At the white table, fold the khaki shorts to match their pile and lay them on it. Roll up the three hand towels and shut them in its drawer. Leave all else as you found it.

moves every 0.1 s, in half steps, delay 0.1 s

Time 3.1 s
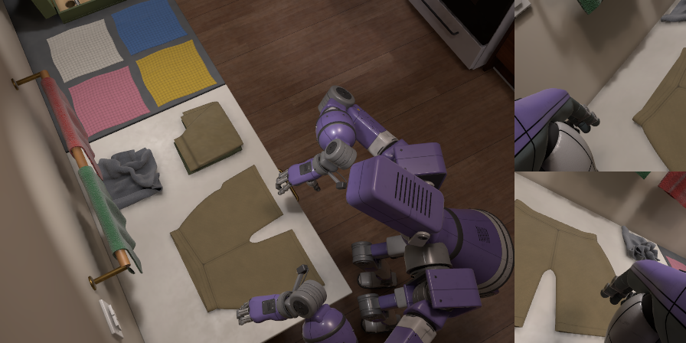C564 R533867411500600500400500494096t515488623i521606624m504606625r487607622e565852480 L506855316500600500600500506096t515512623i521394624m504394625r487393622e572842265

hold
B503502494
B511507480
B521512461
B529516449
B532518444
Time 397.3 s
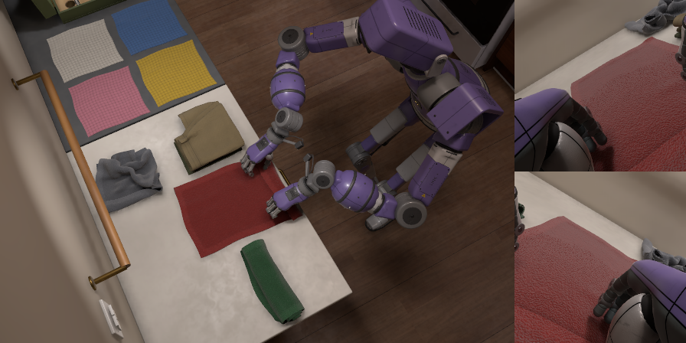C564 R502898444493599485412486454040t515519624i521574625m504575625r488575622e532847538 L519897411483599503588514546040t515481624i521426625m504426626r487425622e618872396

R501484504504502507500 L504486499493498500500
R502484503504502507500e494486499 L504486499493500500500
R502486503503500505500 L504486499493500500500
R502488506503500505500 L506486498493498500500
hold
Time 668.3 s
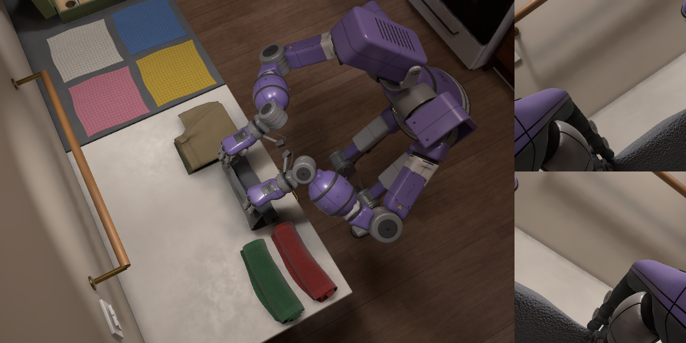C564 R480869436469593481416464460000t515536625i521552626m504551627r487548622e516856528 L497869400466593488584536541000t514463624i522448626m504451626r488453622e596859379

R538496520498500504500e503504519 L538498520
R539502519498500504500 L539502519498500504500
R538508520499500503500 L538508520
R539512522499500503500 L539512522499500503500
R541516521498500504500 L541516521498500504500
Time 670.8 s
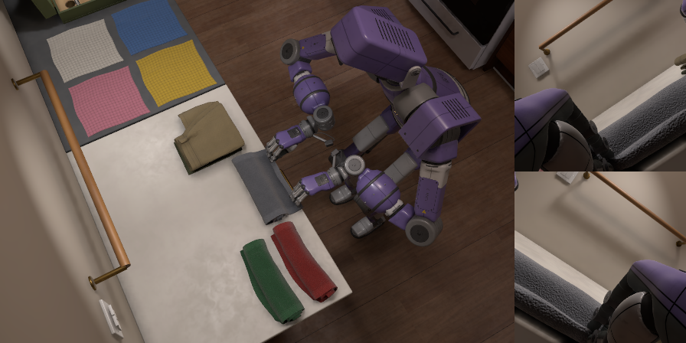C564 R515897454446579470429439466000t515537625i521553626m504551627r487549622e536874550 L532897418444579476571561534000t515462624i522448626m504451626r488453622e631878384

hold
hold
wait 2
L500498500
hold
L500498500
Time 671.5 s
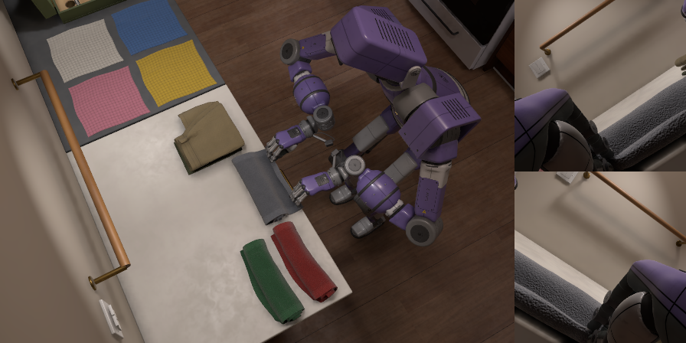C564 R515897454447579470429439466000t515537625i521553626m504551627r487549622e536874550 L532897418443579476571562534000t515462624i522448626m504451626r488453622e631878384

hold
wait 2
R504498502t505537481i498479490m501488493r500502500 L504498502501500497500t505465482i497523489m501510494r499497501
R508494504502500499500t502511495i500501499m499508499r500512501 L508494504502500496500t502490496i499500499m499490500r498483503
R509492503504500495500t500480501i500523501m498531501r498534501 L508492504503500493500t500521501i499473501m498469501r498465502e494492494
R507490503504500492500t499467500i500535500m498532500r500536499 L507490503503500493500t500534501i499466499m499463500r499467500e490492492
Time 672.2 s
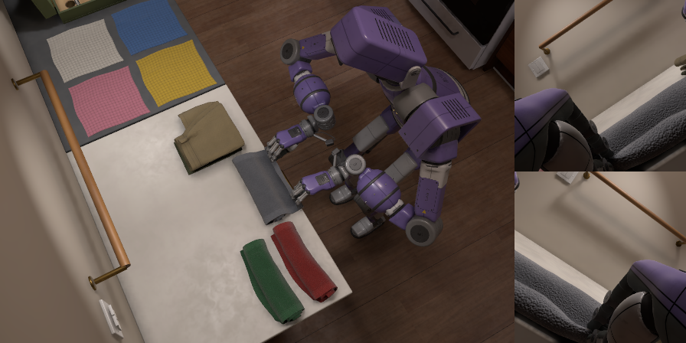C564 R516896455448580471428441465007t516537624i521558626m505562627r486563624e536874550 L534896419445581477573559535007t515462623i521442627m505439626r486436624e630878383

R501488502503500491500t499463500i499531499m498524498r501525498 L503488501504500492500t500537501m499471499r501479498
R498488501503500491500t500480499i500518498m499514497r502511498 L499490498503500491500t500520499i500484497r502489498
R497486499504500492500t500494499i500506499m499507498r501505499 L497486499503500491500t500506499i500494499r502493498
R498488497504500492500 L497488499505500489500
R498488497505500489500t500501500r500501500 L497488499506500491500t500499500
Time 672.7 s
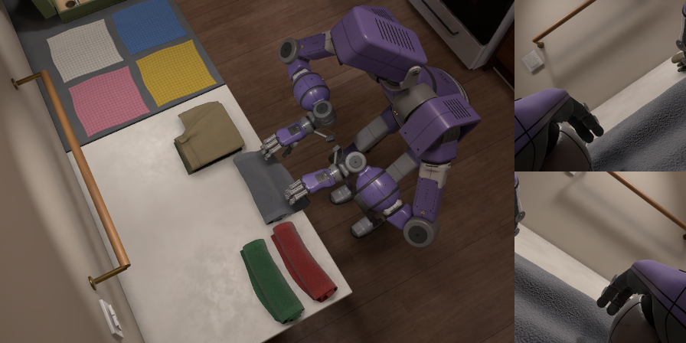C564 R516893455454585474424447463071t515503624i521590625m504589625r487589622e534873549 L534893419451585480577553537071t515497624i521411625m504411625r488411622e627876382

R497488499505500489500 L496488498504500492500
R494486499504500492500 L496488498503500491500
R493486497504500492500 L495486496505500489500
R492486496506500491500 L492484496506498491500
R489486495506500491500 L491484494504498492500
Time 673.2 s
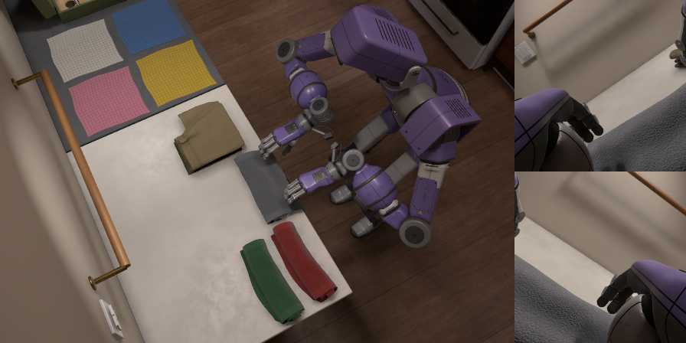C564 R515890455462590478419457461071t515504624i521590625m504590625r487590622e531871546 L533890418460590484581543540070t515496624i521411625m504411625r488410621e622875381

R487486494503498491500e483482492 L490486492504498492500
R482484495503498491500 L487486492503498491500
R479484495504498492500 L484484491503498491500
R478484493504498492500 L485484488504498492500
R482486491504498492500 L486484490504498492500
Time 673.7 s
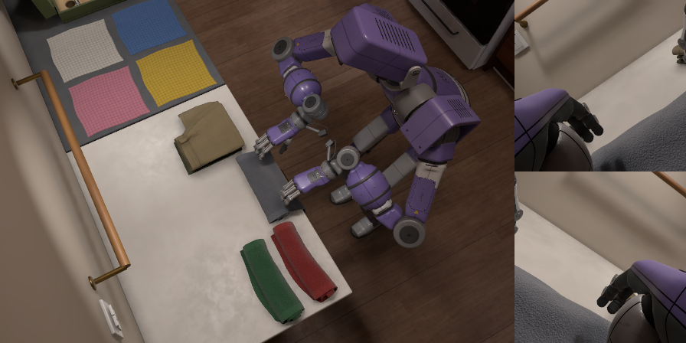C564 R512886453469593481417464458071t515504624i521590625m504590625r487590622e526867544 L530886416467593487583536542070t515496624i521411625m504411625r488410621e616873381

R484488494503498493500 L488488493503498493500
R488490496502498496500 L491492494502498496500
R491494497501498497500 L494494494501498497500
hold
hold
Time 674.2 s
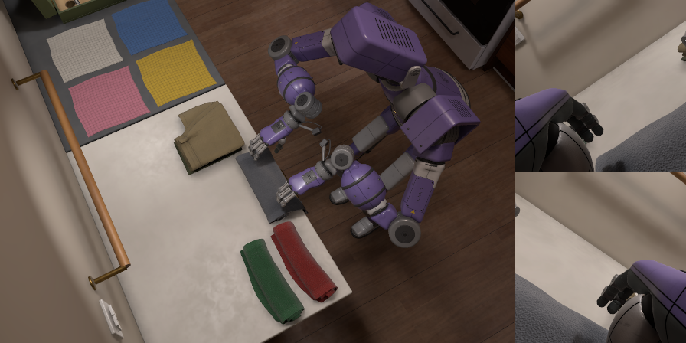C564 R508884452474595483416469456071t515504624i521590625m504590625r487590622e525865543 L528883415471595488584531544070t515496624i521411625m504411625r488410621e612872381

R500498500 L500500500
hold
hold
hold
hold
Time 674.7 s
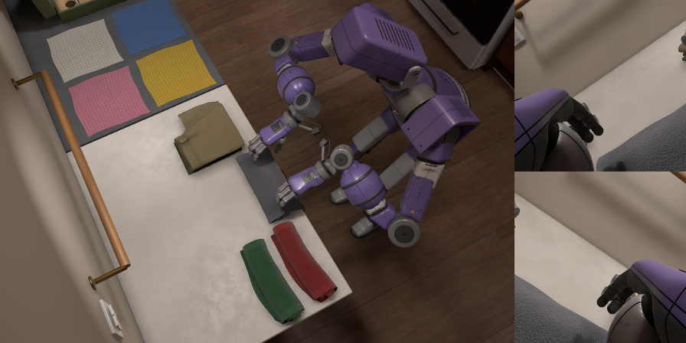C564 R508884452474595482416469456071t515504624i521590625m504590625r487590622e525865543 L528883415471595488584531544070t515496624i521411625m504411625r488410621e612872381

hold
hold
hold
hold
hold
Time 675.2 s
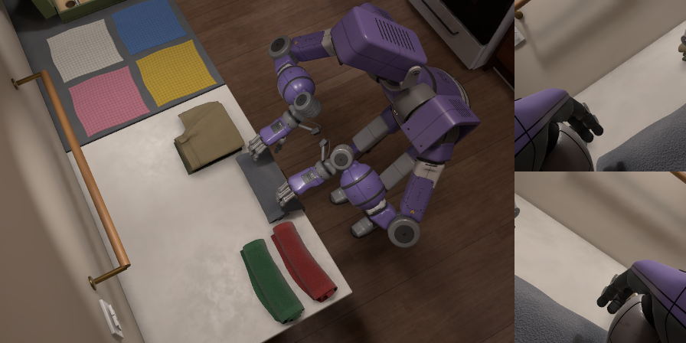C564 R508884452474595482416469456071t515504624i521590625m504590625r487590622e525865543 L528883415471595488584531544070t515496624i521411625m504411625r488410621e612872381

R492502496502500496500t500498500i500501500m500501500r500502500 L492502496502500496500t500501500i500499500m500499500r500499500
R483504490506500491500t500493500i500507500m500507500r500508500 L482502491506500491500t500507500i500494500m500493500r500494500
R474506483507500486500t500488500i500509500m500512500r500511500 L472506487508500487500t500512500i500488500m500488500r500490500e473484496
R471510481509500482500r500510500 L468508485510500483500i500490500r500491500e469482497
R469514482511500481500i500506500 L469514482510500479500r500494500
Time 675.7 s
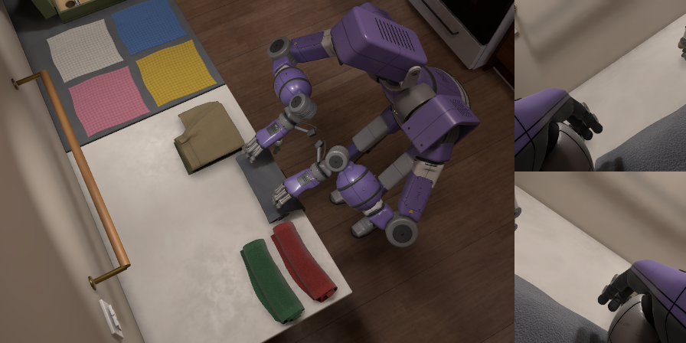C564 R504885449484598488413480455091t515493624i521598626m504600625r487600622e522863539 L523885412480598493586521546092t515507624i521399625m504400625r488401621e608869380

R472518483512500478500 L470518484512500478500i500499500r500497500
R474524486512500475500 L474526486513500477500
R479530487512500475500 L478532488513500477500
R484536491509500482500e495496482 L484536491511500481500
R492538496507500488500 L492536496507500488500
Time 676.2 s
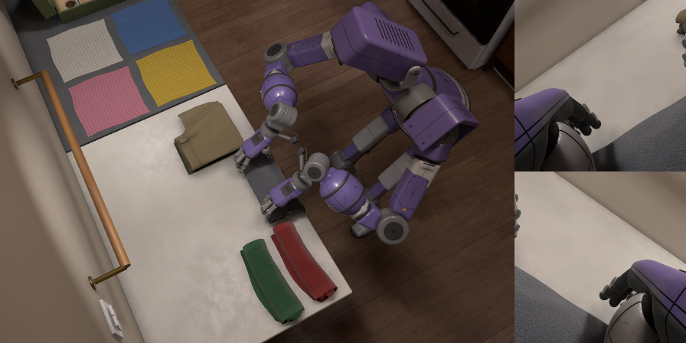C564 R499891446503600498411502454095t515492624i521602625m504602625r487602622e520862532 L517891410500600504588499547094t515508624i521398625m504399625r488398621e600868382

R497534499 L499534498
R500528500 L500530500
R500520500 L500522500
R500514500 L500512500
R500508500 L500506500
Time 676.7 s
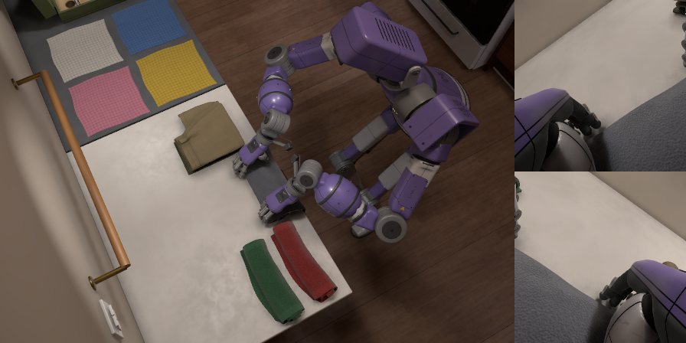C564 R498899446507600500412506453095t515492624i521602625m504602625r487602622e521864532 L517899409503600505588495547094t515508624i521398625m504399625r488398621e602870384

hold
hold
Rt500503500m500497500r500498500 Lt500496500i500503500m500503500r500503500
Rt500508500i500494500m500491500r500493500 Lt500491500i500509500m500508500r500509500
Rt500512500i500490500m500487500r500489500 Lt500487500i500512500m500512500r500513500
Rt500511499i500490499m500487500r500489500 Lt500488500i500511500m500512500r500512500
